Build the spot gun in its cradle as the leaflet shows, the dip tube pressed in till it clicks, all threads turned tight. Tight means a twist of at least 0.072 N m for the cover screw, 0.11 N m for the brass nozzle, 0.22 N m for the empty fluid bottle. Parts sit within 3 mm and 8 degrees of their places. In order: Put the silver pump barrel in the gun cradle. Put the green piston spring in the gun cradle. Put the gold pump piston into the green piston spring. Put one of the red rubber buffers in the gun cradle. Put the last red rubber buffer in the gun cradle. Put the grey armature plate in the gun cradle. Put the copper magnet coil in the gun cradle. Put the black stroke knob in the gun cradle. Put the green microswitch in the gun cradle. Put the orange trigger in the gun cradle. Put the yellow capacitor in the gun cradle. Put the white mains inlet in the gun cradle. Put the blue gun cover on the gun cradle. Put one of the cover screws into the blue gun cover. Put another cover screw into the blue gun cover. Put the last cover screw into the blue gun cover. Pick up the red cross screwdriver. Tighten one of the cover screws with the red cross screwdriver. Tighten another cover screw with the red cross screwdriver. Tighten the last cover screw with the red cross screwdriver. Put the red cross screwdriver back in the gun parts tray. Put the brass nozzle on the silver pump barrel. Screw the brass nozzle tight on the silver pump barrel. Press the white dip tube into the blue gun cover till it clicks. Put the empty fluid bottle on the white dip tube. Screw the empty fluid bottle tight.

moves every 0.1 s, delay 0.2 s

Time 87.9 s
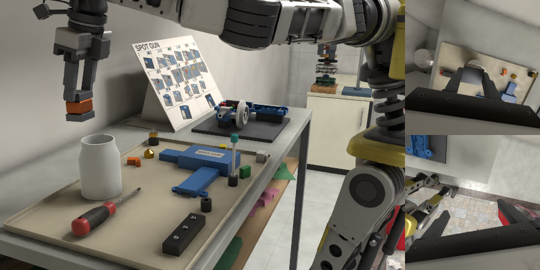C518 R608544615500600500497500600110e679500617 L439541450479598506537502593044e515504419

L533480554500518498500
L534482555500518498500
L534484556500518498500e485501519
Re501498499 L534487556500518498500e483499522
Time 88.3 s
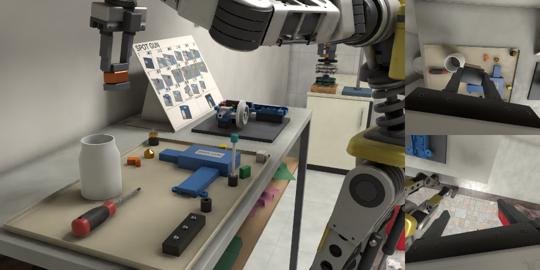C518 R608544615500600500497500600110e679500617 L453532472484598509559502581044e512505421

L534489556501518498500e483499526
L534490556501518498500
L534492556501518498500
L534494556501518499500
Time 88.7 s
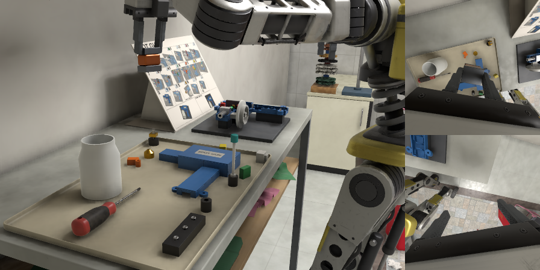C518 R608544615500600500497500600110e679499617 L468526496489599512579501562044e505505431

Re499500500 L535495555501518499500e485495538
L534497555501518499500e487492539
Re500503500 L534499555502518499500e488493541
L534502555502518499500e492491541
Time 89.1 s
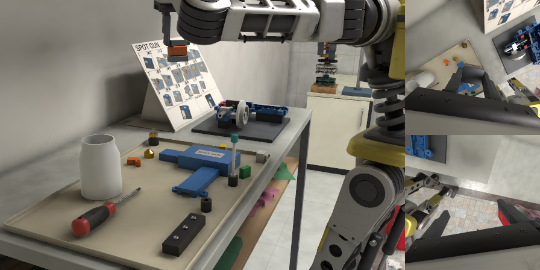C518 R608544615500600500497500600110e679499617 L484524521495599515592499538044e497505447

L534504554502518499500e495491543
L534506554502517500500e497497544
L533509553503517500500e500502546
L533513553503517500500e503504545
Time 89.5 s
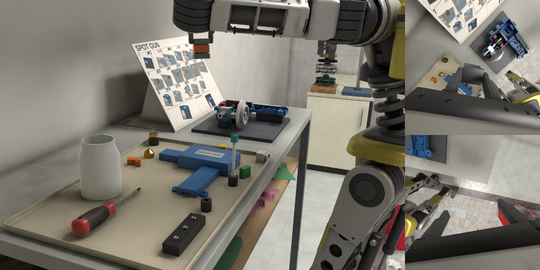C518 R608544615500600500497500600110e679500617 L499526545501598518599497511044e494501466

L532517552503517500500e507506547
L531521551503516500500e509509543
L529527548503515500500e512513542
L527534544503514501500e513515536
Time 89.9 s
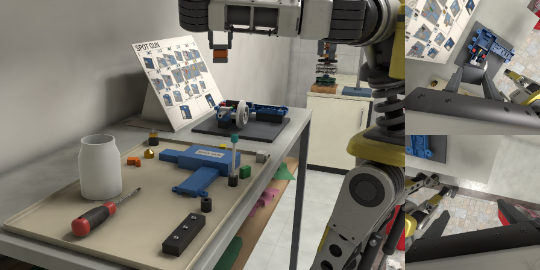C518 R608544615500600500497500600110e679500617 L514533568506598521599497485044e495502487

L524542540503513501500e515526533
L519547532503510500500e513528523
L513549523502507500500
L506539512501504500500
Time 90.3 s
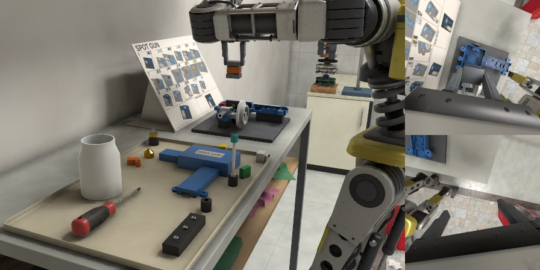C518 R608544616500600500497500600110e679500617 L526549587510597524594499465044e502510504

L502526504
L499515500
L499508500
L499503500
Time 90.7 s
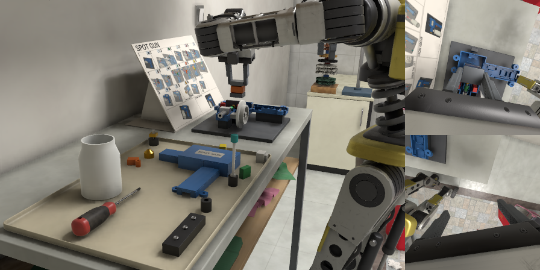C518 R608544616500600500497500600110e679500617 L529565592511596524592499460044e505519509

L500501500
hold
hold
hold
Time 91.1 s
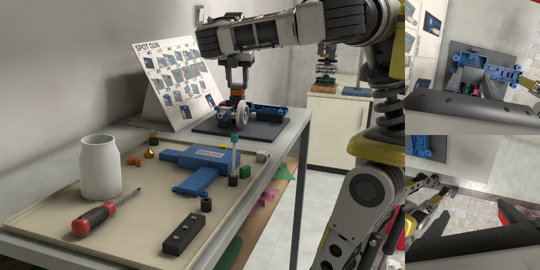C518 R608544616500600500497500600110e679500617 L529567592511596524592499460044e506520509

L500500499
L499502498501501501500
L499503498
L500503499
L500504499
L500505499
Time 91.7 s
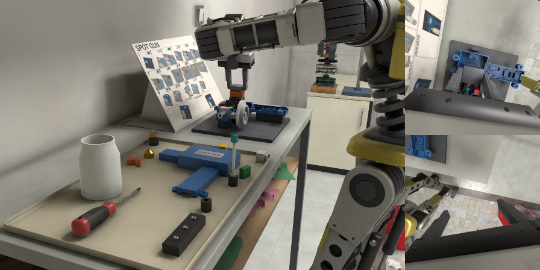C518 R608544616500600500497500600110e679500617 L529568591510596525591500459044e505521508

L500508499
L500511500
L500512500
L500511500
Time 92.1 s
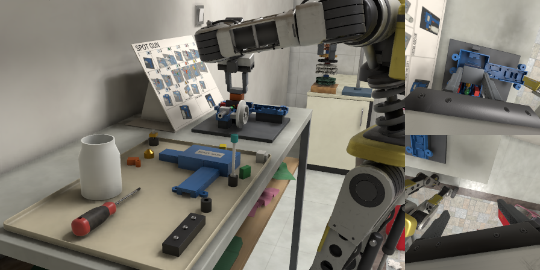C518 R608544616500600500497500600110e679500617 L529571591511596525591500459044e505523507

L500510499
L500508500
L500505500
L500503500500500500510
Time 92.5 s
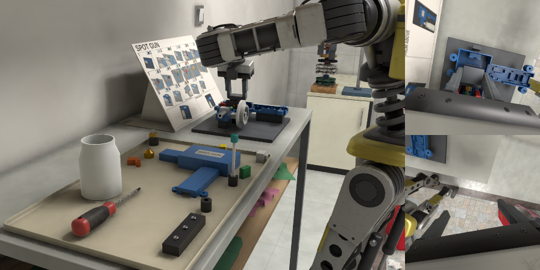C518 R608544616500600500497500600110e679500617 L529576591511596525591500459044e506525507

L500501500500500500507
hold
hold
hold
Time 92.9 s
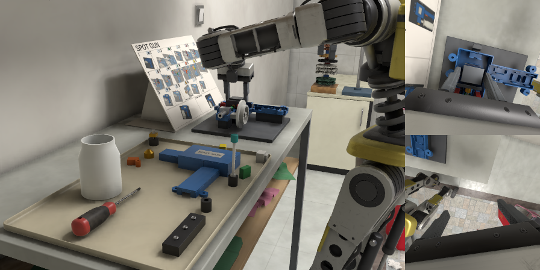C518 R608544615500600500497500600110e679500617 L529578591511596525591500459051e506526507

hold
L500489499
L499479499500499500500
L497479497500497501500
L492486491500493502493
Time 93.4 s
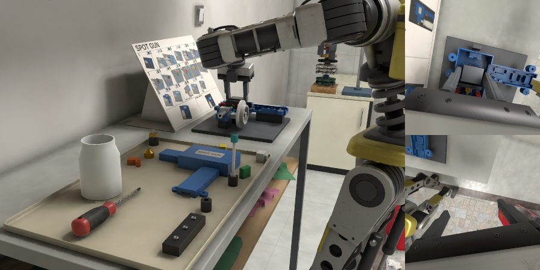C518 R608544616500600500497500600110e679500617 L529576591511596524591500459051e506526507

L481490481500484504500e488490482
L470494470500476506500
L464497463501471508500
L462499462502469509500
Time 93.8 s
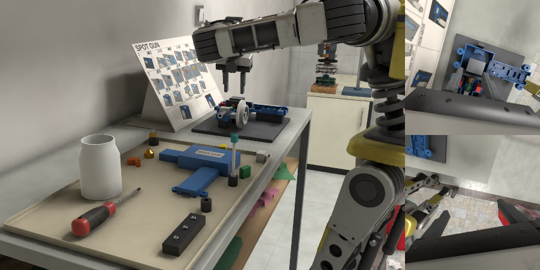C518 R608544616500600500497500600110e679500617 L525569587504597526596504472044e503521503

L462501461504469509500
L462501461506469509500
L462502461508470508500
L463503461509470508500e497501464
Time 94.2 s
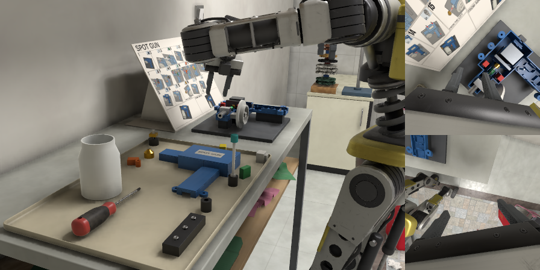C518 R608544616500600500497500600110e679500617 L508568570479594526597516517044e497521487

L463504461511471509500
L463505461513472510500
L462505461514472510500
L462506462516473509500
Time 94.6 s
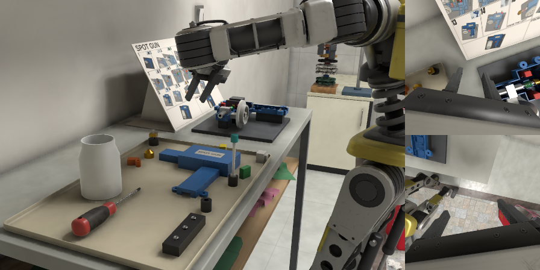C518 R608544616500600500497500600110e679500617 L491570553456586524576522561044e495522470

L463509462517475510500
L466512463517477510500e509504469
L475513472513483507500e507503479
L485513484509490505500e504502489
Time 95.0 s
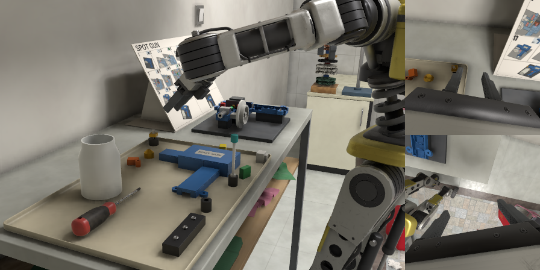C518 R608544616500600500497500600110e679500617 L476572538437575521546514587044e498525454

L492509492505495503500e502501495
L496505496502498501500e501501499
L498502498e501502499
L499501499500499500500
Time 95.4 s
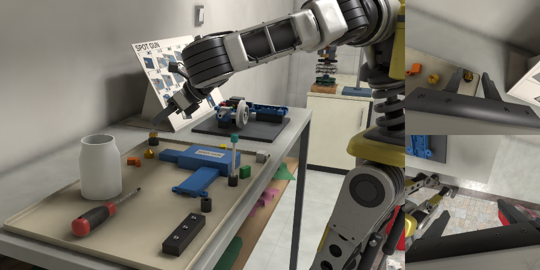C518 R608544616500600500497500600110e679500617 L466578528426564519525500597044e500526447

hold
hold
hold
L502507499
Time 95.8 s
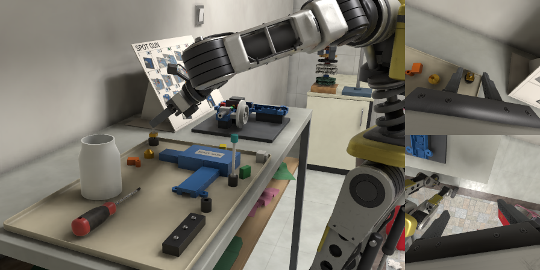C518 R608544616500600500497500600110e679500617 L465579527425564518523500597044e500526447

L504514499
L503518499499501500500
L501519500
L500516501
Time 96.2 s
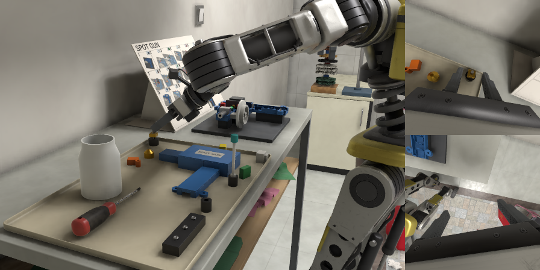C518 R608544615500600500497500600110e679500617 L466583527425564518523500597044e500527447

L500511500
L500507499
L500503500
L500501501
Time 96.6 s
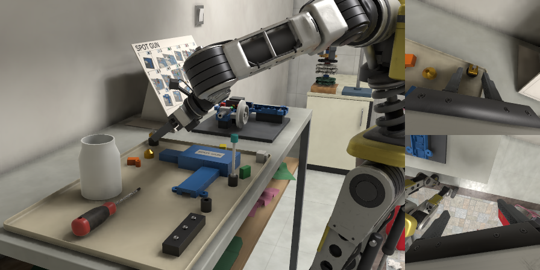C518 R608544616500600500497500600110e679500617 L466589526425564518524501597044e501530448

L500500500500500500470
L500500500
hold
hold
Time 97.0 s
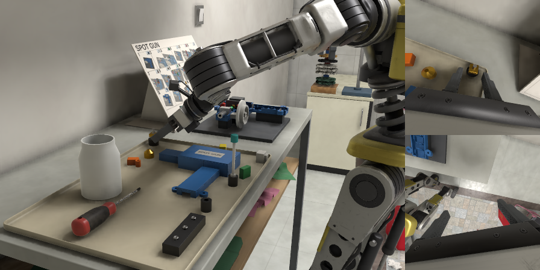C518 R608544616500600500497500600110e679500617 L466589527425564518524500597029e501531449

hold
L500500500501500500493
L500500500501500500504
L500500500500500500500
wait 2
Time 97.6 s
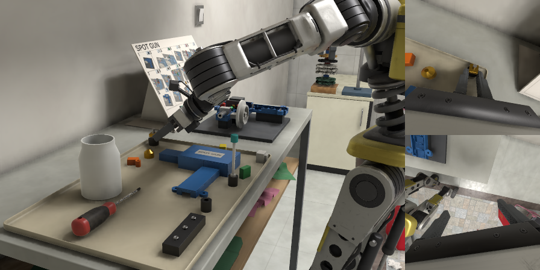C518 R608544615500600500497500600110e679500617 L466589527425564518524500597019e501531448

hold
L501488501
L503476504502499498500
L513471516509496492500e496491503
L525471530517493486500e494493511
L532475539521491481500
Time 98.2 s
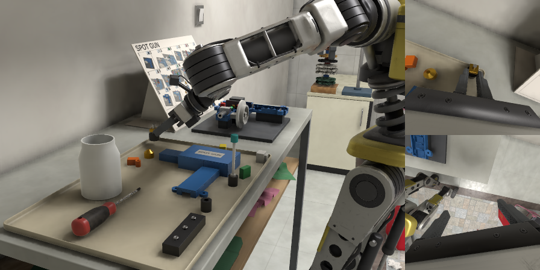C518 R608544615500600500497500600110e679500617 L467584527426565519524498597019e501529448

L535480542522490478500
L536483543521489477500
L537486543519488476500
L537488543518488475500e499509530
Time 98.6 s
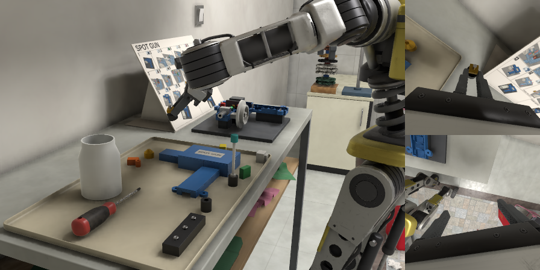C518 R608544616500600500497500600110e679500617 L480573543443576531506466594019e499529455

L537489543516487475500e500508531
L537490543515487474500
L537492543513486472500
L537494542511486472500
